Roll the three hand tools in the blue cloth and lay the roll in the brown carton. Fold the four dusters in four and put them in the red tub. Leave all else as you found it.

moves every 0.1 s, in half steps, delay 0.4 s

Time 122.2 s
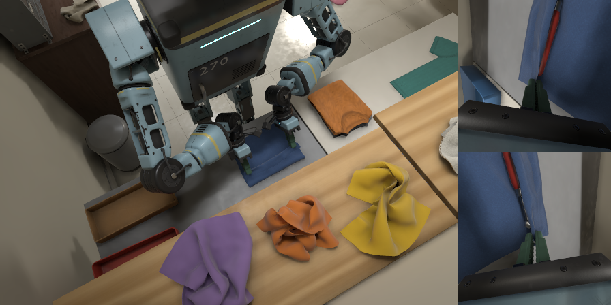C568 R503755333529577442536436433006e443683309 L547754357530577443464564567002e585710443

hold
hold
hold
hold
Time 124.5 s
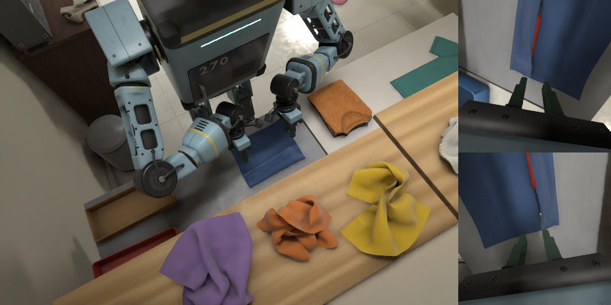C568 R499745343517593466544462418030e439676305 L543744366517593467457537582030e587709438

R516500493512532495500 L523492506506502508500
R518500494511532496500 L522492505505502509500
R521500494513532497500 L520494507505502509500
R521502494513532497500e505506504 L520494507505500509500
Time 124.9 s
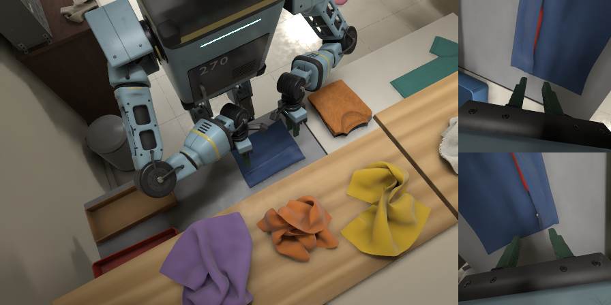C568 R501744342513594470529467410060e439678306 L547743367513594469455533583030e590706440

R521502494512532495500 L520494507505500509500
R524500494512532495500 L520494507505502509500
R524500496513532497500 L519494508506502508500
R524500496511532496500 L518494507505502507500
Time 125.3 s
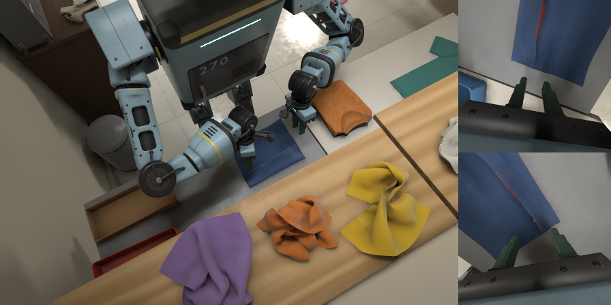C568 R504744341509596475507474404060e438681307 L551741368507596473455527585030e595701443

R525502495510532498500 L518494507504502508500
R527504496508532499500 L518494507505500509500
R529504496507534498500 L516496509505500509500
R529506496506534500500 L516496506504500508500
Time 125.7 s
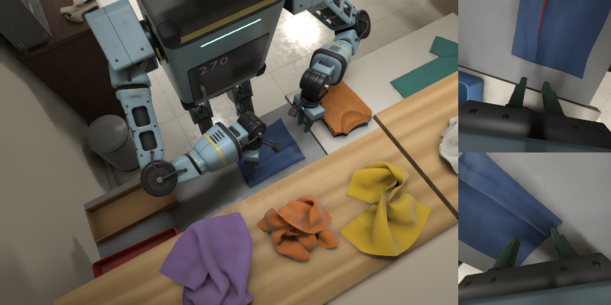C568 R509745339507598483482484403060e440683309 L556740370500597477454521586030e599697446

R531510497506534500500 L515496507504500508500
R533514499506534500500 L515496507505500509500
R535516498506534500500e530510517 L515496507506502508500
R537518500506534500500e533510517 L513496506505502507500
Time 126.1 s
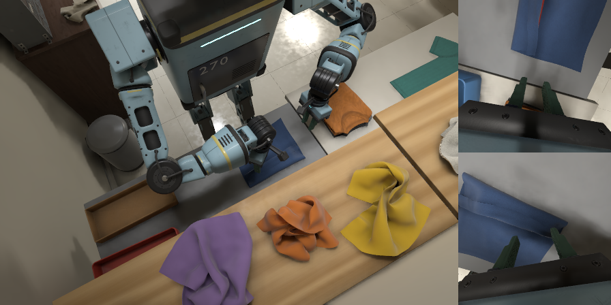C568 R516745338504599489455492411060e443686312 L560739371492598481453514587030e603692449

R538516501506534500500 L512496507504500508500
R538520501506534500500 L512498507505500509500
R541520501506534500500 L513496506505500509500
R540520502506532500500 L510496506504500508500
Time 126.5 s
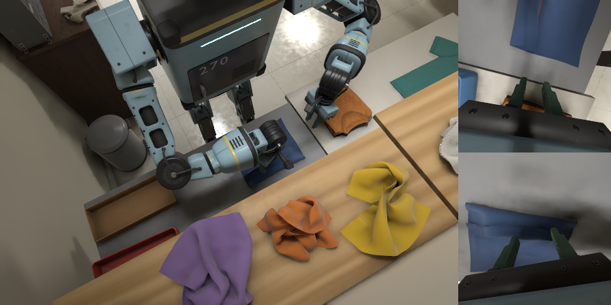C568 R523748338501600493433496426060e449690316 L563738373486598484453507588030e605689451

R524512502503518500500
L502500501
hold
hold
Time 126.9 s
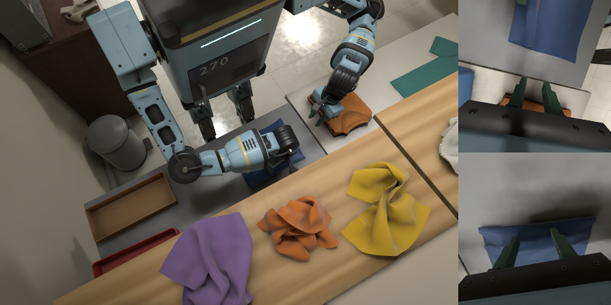C568 R532752338500600498416499446060e457693321 L566737374479597488453501588030e607686453

hold
R500502500
R501506498
R500508500
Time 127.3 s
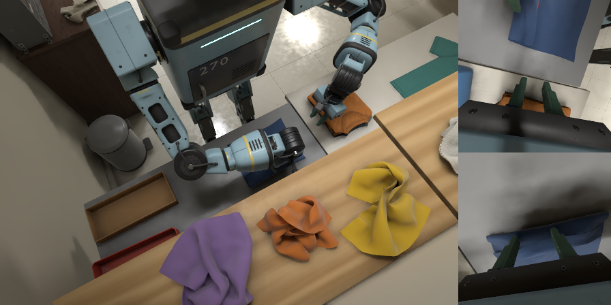C568 R535754338499600499412499453060e459693323 L567736375478597488453500588030e608685453

R500508500
R500506500
R500506500
R500500500
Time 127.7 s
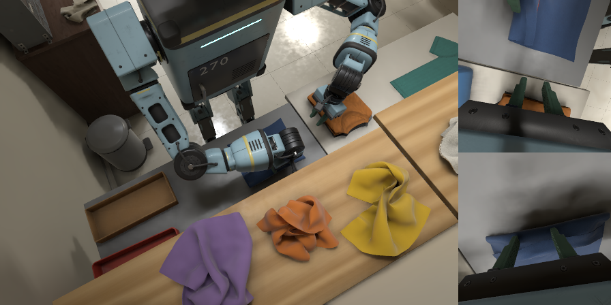C568 R535755338500600499412499453060e459693324 L567737375478597488453500588030e608685453

R499520502507498504500
hold
hold
hold
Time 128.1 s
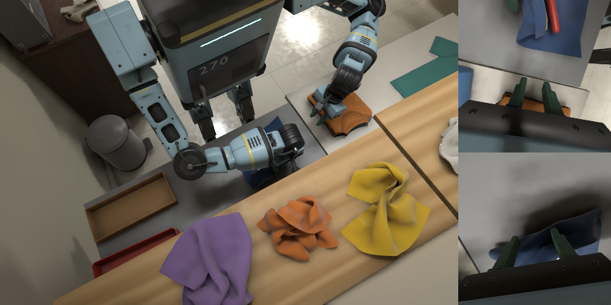C568 R535753338502600496412499453060e459693323 L567736375478597488453500588030e607684453

hold
hold
hold
hold
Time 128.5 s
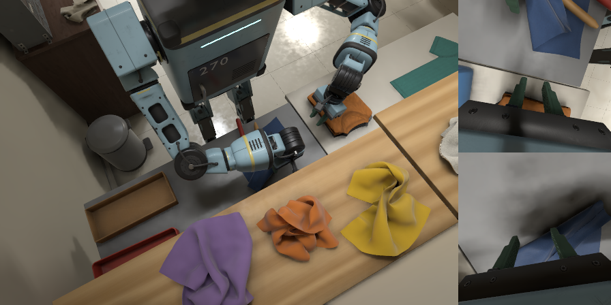C568 R536754338501600499412500452060e459693324 L567736375478597488453500588030e608685453

hold
hold
hold
hold
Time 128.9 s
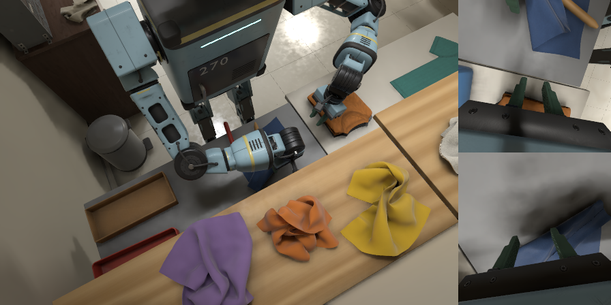C568 R536754338500600499412500452060e459693324 L567736375478597488453500588030e607685453

R500502503
R498502506
R494502510
R494502510
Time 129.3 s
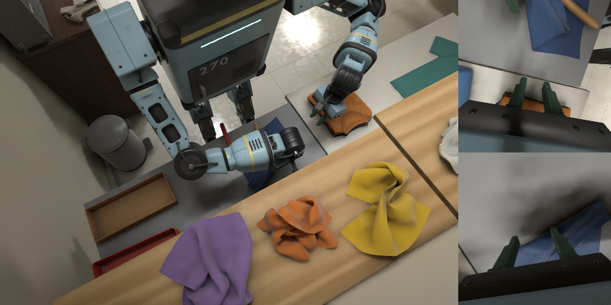C568 R535754338500600499412500452060e459693324 L567737375478597488453500588030e607685453

R494504510
R494504510
R494502510
R495502512
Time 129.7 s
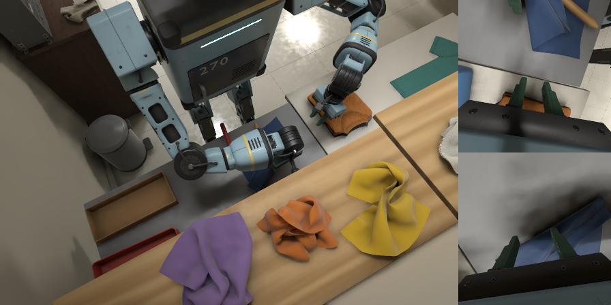C568 R535755340501600499412500453060e459694324 L567737375478597488453500588030e607685453

R495504512
R494504510
R494502510501502498500
R495502512
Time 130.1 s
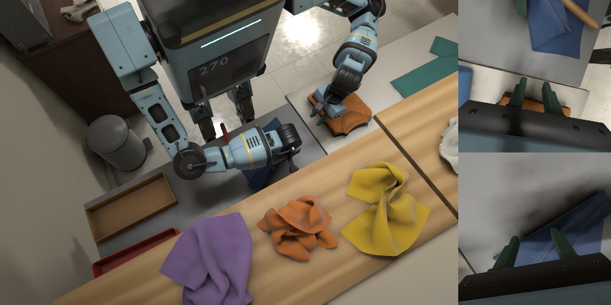C568 R534755342500600499412500452060e458695324 L567737375478597488453500588030e607685453

R497502510
R494502510
R494502510
R494504510
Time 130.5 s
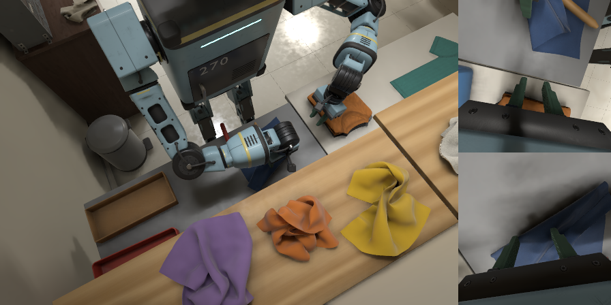C568 R532756344501600499412500453060e457696325 L567737375478597488453500588030e607685453

R494504510502500501500
R494504510
R495502512
R495502512
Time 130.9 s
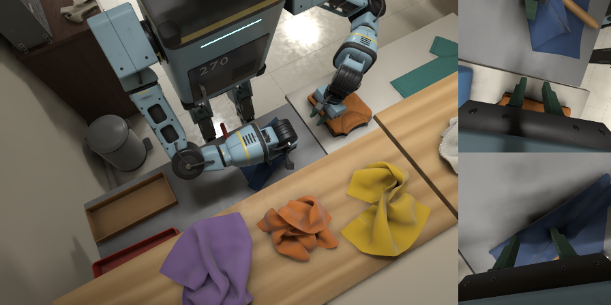C568 R531756347501600499412501453060e456697325 L567736375478597488453500588030e607685453

R494502510
R494502510
R494502510
R494502510
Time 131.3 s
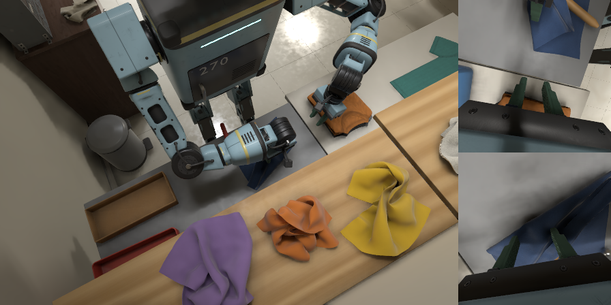C568 R530757349501600500412500453060e456698326 L567737375478597488453500588030e607685453

R494502510
R495502512
R495502512
R495502512
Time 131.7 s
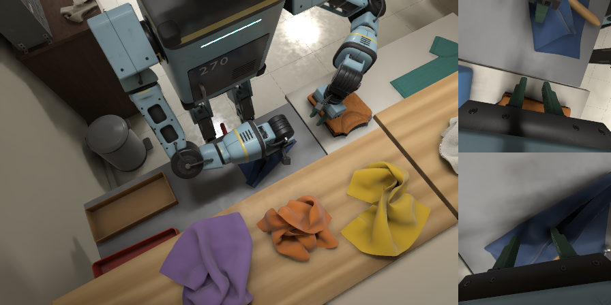C568 R528757351500600500412500453060e455699327 L567737375478597488453500588030e607685453

R496500507
hold
R500500500
hold
